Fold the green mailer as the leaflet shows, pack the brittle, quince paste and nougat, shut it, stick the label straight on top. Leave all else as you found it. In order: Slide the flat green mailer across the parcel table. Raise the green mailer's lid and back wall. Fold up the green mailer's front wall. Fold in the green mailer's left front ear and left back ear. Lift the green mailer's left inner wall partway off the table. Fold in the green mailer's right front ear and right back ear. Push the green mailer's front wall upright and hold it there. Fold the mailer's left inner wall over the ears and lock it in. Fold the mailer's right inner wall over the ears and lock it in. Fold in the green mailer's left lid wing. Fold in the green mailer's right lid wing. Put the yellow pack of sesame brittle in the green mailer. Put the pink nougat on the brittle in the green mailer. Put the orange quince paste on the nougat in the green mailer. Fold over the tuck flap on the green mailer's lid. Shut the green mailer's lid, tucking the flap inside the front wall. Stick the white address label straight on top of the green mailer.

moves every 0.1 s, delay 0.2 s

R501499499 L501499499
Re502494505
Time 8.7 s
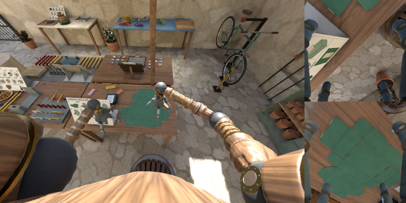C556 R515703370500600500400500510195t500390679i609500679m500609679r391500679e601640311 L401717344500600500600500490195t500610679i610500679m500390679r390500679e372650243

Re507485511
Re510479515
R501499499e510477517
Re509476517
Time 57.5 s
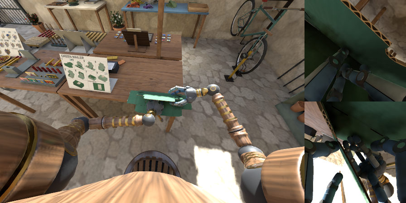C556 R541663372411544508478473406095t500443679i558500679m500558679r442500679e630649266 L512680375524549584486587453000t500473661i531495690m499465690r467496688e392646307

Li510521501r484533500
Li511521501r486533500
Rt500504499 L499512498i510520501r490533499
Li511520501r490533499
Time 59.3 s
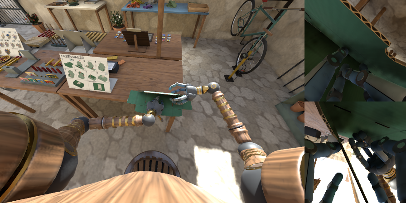C556 R541659377408537508475457413093t500445679i558500679m500558679r442500679e630647271 L512680375524549584486587453000t500473661i533496689m499465690r469496690e391646307

R501489519485506508500 Li511518501
R502490520485506508500t500498500 Lr486534498
R501492521484505508500 Li509517502r485534498
R502493522483505507500 Li508517503r485534498
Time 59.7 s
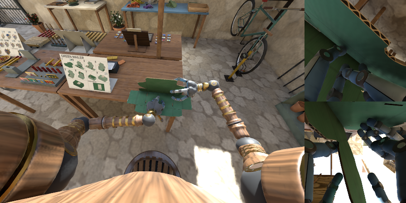C556 R542654385404527509475434429095t500443679i558500679m500558679r442500679e629645277 L512680375523549584486587453000t500473661i537496687m499465690r471496690e392646307

R502495523483505506500e500489520 Lr485534497
R502496523483505506500e500488520 Li508517502r484534497
R502497523483505505500 Li508517502r484534497
R502499524483505504500 Li507516502r487534496
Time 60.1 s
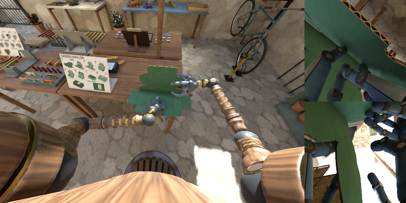C556 R543650395402519510479416450096t500442679i558500679m500558679r442500679e628641285 L512680375524549584486587453000t500473661i535496689m499465690r469496690e392646307

R502500524483506503500 Lr487534496
R502501524483507503500 Li510516502r489534497
R502503523483507504500e498491514 Li509516501
R506503521485507504500 L499510499r491534499
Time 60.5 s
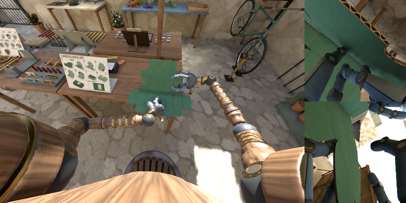C556 R544650406402516512482405476096t500442679i558500679m500558679r442500679e627637294 L512680374524549583486587453000t500473661i533495690m499465690r464497687e391646307

R524501511491505502500 L499501500i508516501r492534500
R542498499e512493495 L499491500r493533500
R549496492499501500500e516491491 L499484498496499501500
R544496488498501500500t500499500i501500500m500502500r499500500e515492490 L497481498497500502500i504508500r494525498
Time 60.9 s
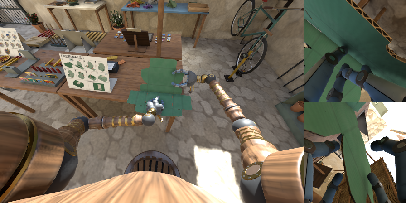C556 R549651414403514518486401499096t500442679i558500679m500558679r442500679e627634298 L512679374524550583485587452000t500473661i534500690m499465690r464501687e392646307

R533496484495502499500 L494482498499503503500i494491499r496516499
R523496480491503499500t500497500i503500500m500503500r497500500 L492484497500505505500i492485499r498501501
R511497475488504500500t500498500 L490488496500507509500i492484499r506479503
R503497472485506500500t500498500i503500500m500502500r497500500 L488492496501509511500t500498499r510474503
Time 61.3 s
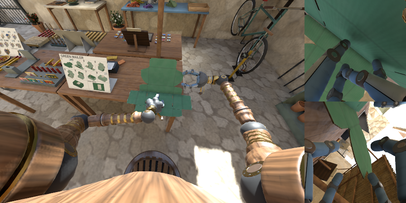C556 R568649409403515520486401504098t500441679i558500679m500559679r442500679e634631291 L511672374524553581481585451000t500473661i540511690m499465690r457531687e390643309

R499498470484506500500t500498500i503500500m500503500r497500500e515503466 L487494495501510512500r510478501
R498497468483506500500t500497500i503500500r497500500e516499467 L485495495501510513500t500496497r508487499
R497497468483506500500t500497500i503500500m500503500r497500500e515498468 L486495494501511513500t500497497r505490499
R496497469483506500500i503500500m500503500e514496470 L486496494501511513500
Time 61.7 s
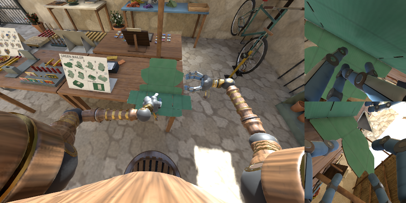C556 R571649398405520525487404526102t500439679i561500679m500561679r439500679e641634276 L506668372526556579462581455000t500473661i532495690m499465690r463507691e384633316

R497498469483506499500t500497500i504500500m500504500r497500500e514494472 L485496495501511513500m500502500
R497498469483506499500i503500500r497500500e514491473 L485496495501511513500
R497497469483506500500t500496500i504500500m500504500r496500500e515488475 L486495495501511513500
R497497469484506500500e515485476 L486495495501511513500m500504499
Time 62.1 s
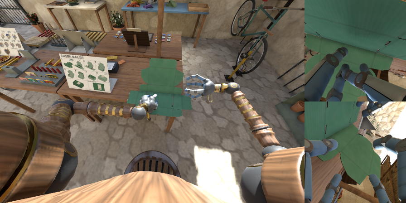C556 R570648385408528529491415552109t500436679i564500679m500564679r436500679e648632261 L500666370527559576440572465000t500472660i532495690m499464690r468497690e377620322

R498497469484506500500t500496500i504500500m500504500r496500500 L486496494500510513500m500505499
R497497471484505500500 L486496494501510513500
R498498482490503500500m500502500 L486496495501511514500e496461515
L486496495501511514500e498460515
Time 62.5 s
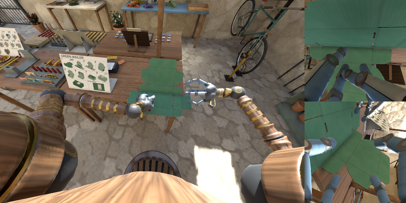C556 R570647371411535530497431572116t500432679i568500679m500568679r433500679e654627248 L494664368528564572422559478000t500472660i532495690m499464690r468497690e373605328

L486496495501511513500t500498498m500504499e497462511
L487496495501510512500e498466509
L492497496500506507500m500503499
L497498498t500499499
